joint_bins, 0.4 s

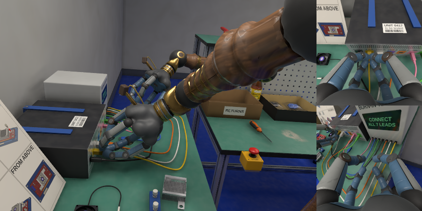R joints 98 43 -90 101 85 -57 109, 671 -433 60, 63 54 -56, -18 -59 -78, 36, tips 0 -28 179, 28 0 179, 0 27 179, -27 0 179. L joints 6 85 -122 94 -155 68 69, 783 -111 60, 78 -6 -63, 39 -74 55, 8, tips 0 12 178, 12 0 177, 0 -16 180, -16 -1 180. Torso joints 341. Camera 745 492 454, -15 -91 -39, -99 13 8

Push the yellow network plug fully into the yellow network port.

128 128 128 128 128 128 128 47 128 128 128 128 128 128 128 128 128 128 128 128 127 129 126 130 127 129 133 0 128 128 128 128 128 128 128 128 128 128 128 128 128
